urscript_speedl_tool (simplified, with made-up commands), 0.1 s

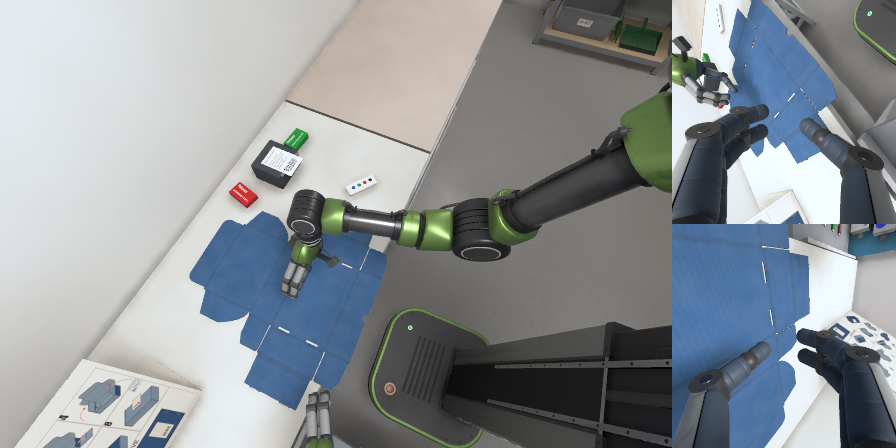R -134 782 186, -31 65 -69, -29 -76 -59, 26, tips 0 -22 146, 12 21 147, -12 21 147. L -55 727 -68, -6 71 71, 16 70 -69, 31, tips 0 25 145, 12 -23 147, -12 -23 147. Base. Camera 903, -4 91 42, 100 4 0

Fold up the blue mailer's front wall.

right: speedl(in_tool([0.000, 0.000, 0.000, 0.00, 0.00, 0.00]), a=5)
right: rq_move(201)
right: set_thumb([0.000, 0.000, 0.000])
right: set_index([0.000, 0.000, 0.000])
right: set_middle([0.000, 0.000, 0.000])
left: speedl(in_tool([0.000, 0.000, 0.000, 0.00, 0.00, 0.00]), a=5)
left: rq_move(191)
left: set_thumb([0.000, 0.000, 0.000])
left: set_index([0.000, 0.000, 0.000])
left: set_middle([0.000, 0.000, 0.000])
set_base([0.023, 0.055, -0.09])
